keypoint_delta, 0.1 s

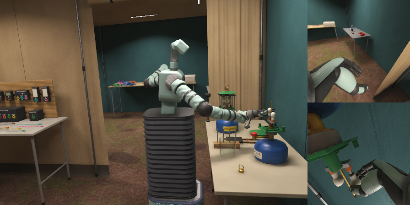R 662 352 1365, 9 -43 -90, 99 -3 12, 21, tips 13 21 105, 17 54 105, 4 55 105. L 237 251 2480, 60 74 -31, -26 -19 -95, 30, tips 13 -18 104, 18 -61 105, 3 -60 105. Base. Camera 638, -1 18 98, 100 7 0

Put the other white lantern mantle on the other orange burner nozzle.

R500505499515498503485499499t501508498i500495498m500499500 L500500500499499496501501504t500500500i500500500m500499500 B500500500
